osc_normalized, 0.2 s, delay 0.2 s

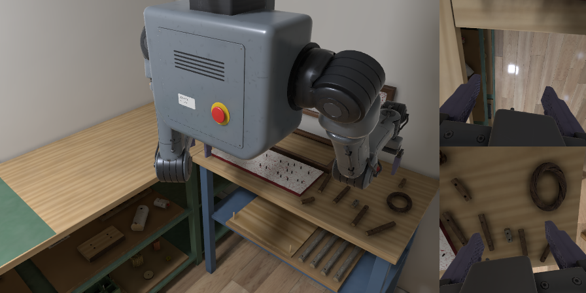R 592 -207 148, 0 0 -100, 0 -100 0, 94. L 286 390 130, 0 0 -100, -14 -99 0, 94. Base. Camera -558 -468 869, 64 57 -52, 66 -75 -2

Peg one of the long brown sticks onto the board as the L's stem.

[-0.029, -0.018, -0.017, 0.000, 0.000, -0.021, -1.00, 0.000, 0.000, 0.000, 0.000, 0.000, 0.000, -1.00, 0.000, 0.000, 0.000]
